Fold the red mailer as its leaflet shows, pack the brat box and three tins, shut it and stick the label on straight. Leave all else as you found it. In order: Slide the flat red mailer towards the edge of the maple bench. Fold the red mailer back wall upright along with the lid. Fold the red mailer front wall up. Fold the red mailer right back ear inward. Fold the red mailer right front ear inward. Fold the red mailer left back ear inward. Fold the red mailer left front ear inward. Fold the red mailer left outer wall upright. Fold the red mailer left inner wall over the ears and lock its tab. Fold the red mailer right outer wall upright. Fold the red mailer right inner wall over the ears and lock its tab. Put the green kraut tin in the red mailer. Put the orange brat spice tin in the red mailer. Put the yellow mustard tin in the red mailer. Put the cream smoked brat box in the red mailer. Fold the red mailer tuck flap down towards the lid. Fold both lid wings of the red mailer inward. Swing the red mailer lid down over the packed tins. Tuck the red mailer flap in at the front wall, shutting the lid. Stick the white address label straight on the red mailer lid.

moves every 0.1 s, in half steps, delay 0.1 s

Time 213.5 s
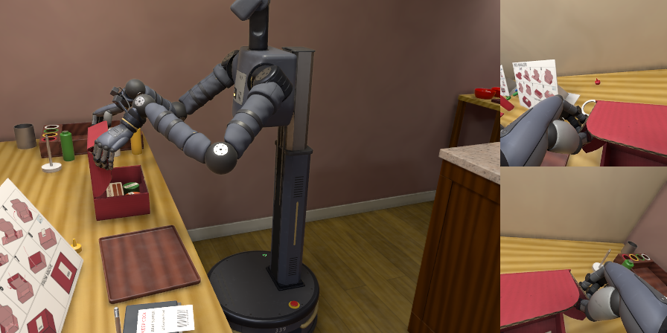C523 R365625625485594471404492526001t518538625i525557627m504552624r487550622l473551609e425620697 L390625558470594513558507581002t519461625i524441626m505447624r488448621l472448610e484610534

R515502502497458500500t497497500i501500499m500505501r500505500l500505500 L514502507504542502500t496506499i500498499m500493501r500491500l499492500
R514502501497458500500t496498499i499501498m500504500r500508500l500508500 L511500506503544500500i499498499l501493500
R514500498497458500500t495490499i499509498m500512500r501511499l500511500 L511500509501542501500t495513499i498490499m500488500r500488500l500487500
R516498494500458500500t495483498i498516498m500515500r501513499l499513501 L510500515501542501500t495517499i498486499m500488500r500487500l501488500e527482479
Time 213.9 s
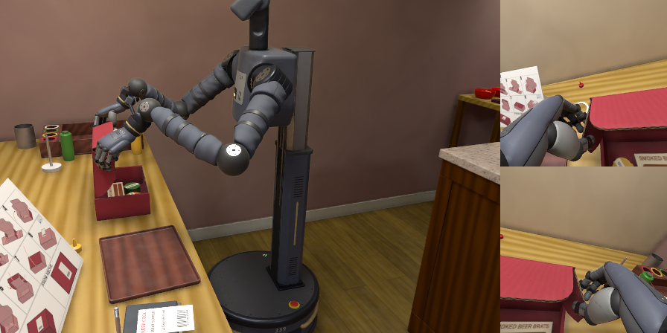C523 R368626626494594466400493498011t518533625i524560625m504558624r487559622l473559609e426621707 L393626558474594522579507562015t517468624i523436626m505439625r488439622l472439610e492609528

R518498487500458500500t496483499i496516499m500512501r500510500l500510500 L506498522500542500500t496516499i498487499l501491500
R517498480499462499500t500494500i497511499r500508500l500509500 L498498525500538500500t500506500i498493499m499496500l500493499
R516498470499472499500t501501501i497505500 L494500532503528500500t502498501
R512500468500482500500t502498501i498506500m500506500r500507500l500509500 L490500531503518500500t502501501i500495499m500494500r500495500l500492500
